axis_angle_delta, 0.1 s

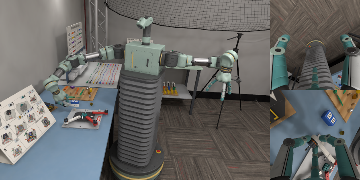R 409 -480 68, -51 4 -86, -39 88 28, 28, tips 0 -22 146, 19 11 146, -19 12 146. L 204 579 304, 0 0 -100, 99 15 0, 142, tips 0 82 147, 71 -41 147, -71 -41 147. Base. Camera 1488 427 810, -87 -29 -41, -34 94 6

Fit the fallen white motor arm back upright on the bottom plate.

right position: -2.3 -3.4 0.5; rotation: -0.27 -0.94 -0.19 18.5; gripper: 1.3; thumb: 0.0 0.8 -0.3; index: -0.8 -0.4 -0.3; middle: 1.1 -0.6 -0.5
left position: 0.0 0.0 0.0
base: 0.0 0.0 0.0
